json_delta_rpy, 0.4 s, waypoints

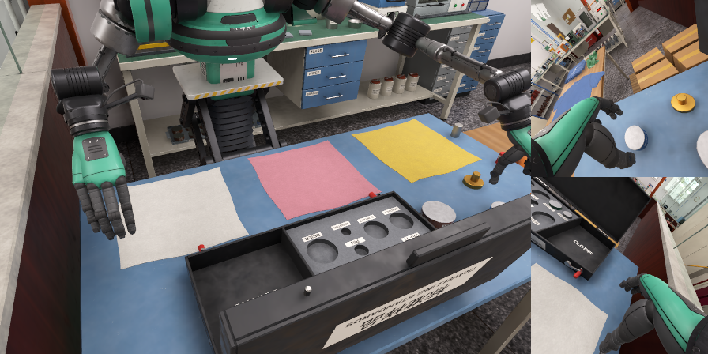R 409 -346 129, 0 1 -100, 100 0 0, 96, tips 15 -12 123, 21 106 124, 4 106 125, -13 107 122, -28 104 102. L 627 424 82, 0 0 -100, -97 -25 0, 71, tips 15 -4 125, 24 -90 126, 6 -90 126, -10 -40 66, -21 -39 60. Base. Camera 925 -301 546, -72 33 -61, 41 91 1

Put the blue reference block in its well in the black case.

{"right": {"position": {"x": 0.0, "y": -0.2, "z": -0.2}, "thumb": {"thumb_x": -0.1, "thumb_y": 0.0, "thumb_z": 0.0}}, "left": {"position": {"x": 0.1, "y": 0.9, "z": -3.9}, "rotation": {"roll": 0.2, "pitch": -0.1, "yaw": 0.0}, "grip": 0.75, "thumb": {"thumb_x": 0.1, "thumb_y": 0.1, "thumb_z": 0.0}, "index": {"index_x": 0.0, "index_y": -2.0, "index_z": 0.0}, "middle": {"middle_x": 0.0, "middle_y": 0.2, "middle_z": 0.0}, "ring": {"ring_x": 0.0, "ring_y": 0.0, "ring_z": -0.1}, "little": {"little_x": 0.3, "little_y": 0.1, "little_z": 0.1}}}
